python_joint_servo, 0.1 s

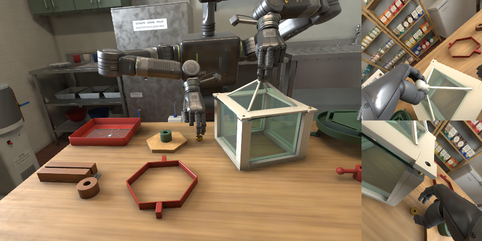R joints 105 40 -103 130 -131 82 -84, 449 -108 55, 0 0 -100, 100 -1 0, 38, tips 15 20 124, 24 73 125, 6 73 125, -10 40 66, -22 39 60. L joints 136 36 -105 109 84 -65 62, 528 82 254, 6 -2 -100, -96 26 -6, 8, tips 14 -33 124, 23 -58 125, 5 -55 122, -11 -43 56, -22 -42 51. Torso joints 176. Base. Camera 1163 -196 399, -92 3 -39, 6 100 -7
right.servo_j([1.837, 0.706, -1.803, 2.275, -2.284, 1.430, -1.462])
right.gripper.move(0.038)
right.move_thumb(0.015, 0.020, 0.124)
right.move_index(0.024, 0.073, 0.125)
right.move_middle(0.006, 0.073, 0.125)
right.move_ring(-0.010, 0.040, 0.066)
right.move_little(-0.022, 0.039, 0.060)
left.servo_j([2.370, 0.633, -1.833, 1.895, 1.467, -1.139, 1.075])
left.gripper.move(0.008)
left.move_thumb(0.014, -0.033, 0.124)
left.move_index(0.023, -0.058, 0.125)
left.move_middle(0.005, -0.055, 0.122)
left.move_ring(-0.011, -0.043, 0.056)
left.move_little(-0.022, -0.042, 0.051)
torso.move(0.176)
base.move(0.000, 0.000, 0.000)

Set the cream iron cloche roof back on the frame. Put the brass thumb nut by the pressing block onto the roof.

right.servo_j([1.836, 0.706, -1.803, 2.276, -2.285, 1.430, -1.461])
right.move_middle(0.006, 0.073, 0.126)
right.move_little(-0.021, 0.039, 0.059)
left.servo_j([2.365, 0.635, -1.834, 1.901, 1.459, -1.137, 1.080])
left.gripper.move(0.000)
left.move_thumb(0.016, -0.049, 0.118)
left.move_index(0.021, -0.047, 0.120)
left.move_middle(0.006, -0.049, 0.119)
left.move_little(-0.022, -0.041, 0.051)
